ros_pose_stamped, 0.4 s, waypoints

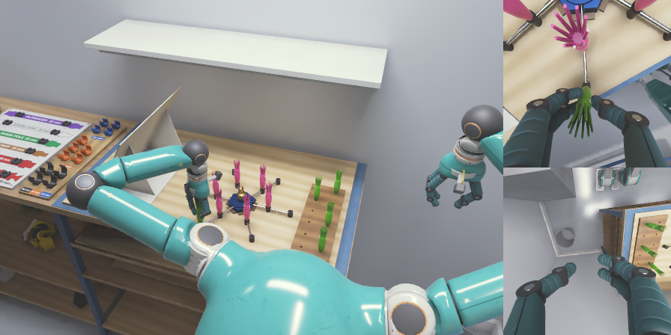R 358 -273 328, 16 1 -99, 0 100 1, 31, tips 0 -25 145, 12 24 147, -12 23 147. L 322 385 84, 2 4 -100, -54 -84 -4, 9, tips 0 12 143, 12 -14 146, -12 -13 146. Base. Camera -486 -124 975, 74 30 -60, 38 -92 0
right_pose: {position: {x: 0.3582, y: -0.2726, z: 0.3283}, orientation: {x: 0.000, y: 0.997, z: 0.003, w: 0.080}}
right_gripper: {position: 0.0312}
right_thumb: {thumb_x: 0.0000, thumb_y: -0.0247, thumb_z: 0.1454}
right_index: {index_x: 0.0115, index_y: 0.0237, index_z: 0.1469}
right_middle: {middle_x: -0.0115, middle_y: 0.0234, middle_z: 0.1469}
left_pose: {position: {x: 0.3215, y: 0.3850, z: 0.0841}, orientation: {x: -0.959, y: 0.281, z: -0.003, w: 0.022}}
left_gripper: {position: 0.0089}
left_thumb: {thumb_x: 0.0000, thumb_y: 0.0122, thumb_z: 0.1434}
left_index: {index_x: 0.0115, index_y: -0.0142, index_z: 0.1458}
left_middle: {middle_x: -0.0115, middle_y: -0.0134, middle_z: 0.1459}
base: {forward: 0.0000, left: 0.0000, turn_left: 0.000}

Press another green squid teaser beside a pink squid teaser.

right_pose: {position: {x: 0.3589, y: -0.2722, z: 0.3282}, orientation: {x: 0.000, y: 0.997, z: 0.003, w: 0.080}}
right_gripper: {position: 0.0309}
right_thumb: {thumb_x: 0.0000, thumb_y: -0.0242, thumb_z: 0.1456}
right_index: {index_x: 0.0115, index_y: 0.0236, index_z: 0.1470}
right_middle: {middle_x: -0.0115, middle_y: 0.0234, middle_z: 0.1470}
left_pose: {position: {x: 0.3220, y: 0.3843, z: 0.0840}, orientation: {x: -0.959, y: 0.281, z: -0.002, w: 0.020}}
left_gripper: {position: 0.0142}
left_thumb: {thumb_x: 0.0000, thumb_y: 0.0157, thumb_z: 0.1439}
left_index: {index_x: 0.0115, index_y: -0.0177, index_z: 0.1462}
left_middle: {middle_x: -0.0115, middle_y: -0.0169, middle_z: 0.1466}
base: {forward: -0.0001, left: 0.0001, turn_left: 0.000}
